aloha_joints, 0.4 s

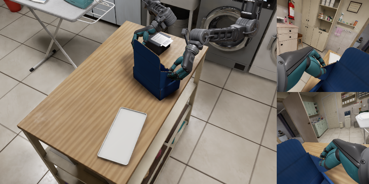R joints 0 11 -33 117 -47 -90 129, 510 -188 1011, 76 5 -64, 8 -100 1, 0, tips 16 40 124, 23 52 125, 4 52 124, -12 50 122. L joints 16 10 -33 100 -9 -53 93, 614 22 1013, 44 -64 -63, -83 -56 0, 0, tips 14 -41 123, 21 -54 122, 2 -53 126, -12 -52 121. Torso joints 637. Base. Camera 1414 237 1837, -59 -28 -76, -41 91 -1
[0.272, 0.172, -0.569, 1.748, -0.153, -0.929, 1.616, 0.00, 0.014, -0.041, 0.123, 0.021, -0.054, 0.122, 0.002, -0.053, 0.126, -0.012, -0.052, 0.121, 0.007, 0.196, -0.572, 2.036, -0.817, -1.570, 2.248, 0.00, 0.016, 0.040, 0.124, 0.023, 0.052, 0.125, 0.004, 0.052, 0.124, -0.012, 0.050, 0.122, 0.637, 0.000, 0.000, 0.000]

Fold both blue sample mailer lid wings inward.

[0.289, 0.238, -0.607, 1.772, -0.070, -0.908, 1.603, 0.00, 0.014, -0.039, 0.123, 0.021, -0.056, 0.123, 0.001, -0.055, 0.126, -0.013, -0.054, 0.121, -0.003, 0.217, -0.583, 2.061, -0.786, -1.537, 2.222, 0.00, 0.016, 0.038, 0.124, 0.023, 0.054, 0.125, 0.004, 0.054, 0.124, -0.013, 0.052, 0.122, 0.636, 0.000, 0.000, 0.000]
